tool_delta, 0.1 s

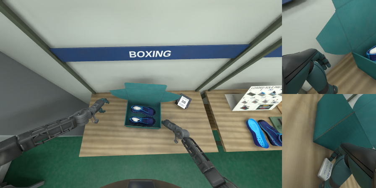R 252 962 110, 17 95 25, -83 0 56, 46, tips 15 4 125, 15 87 125, 6 44 74, -10 40 66. L -290 752 222, 15 98 13, -27 17 -95, 57, tips 15 -11 124, 21 -82 126, 4 -83 125, -13 -82 122. Base. Head 0 66. Camera 976, 0 91 41, 100 0 0

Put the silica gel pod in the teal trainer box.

R500500500500500500494t500503500i500494500m500500499r500500499 L500500500500500500499t500500500i500500500m500500500 B500500500
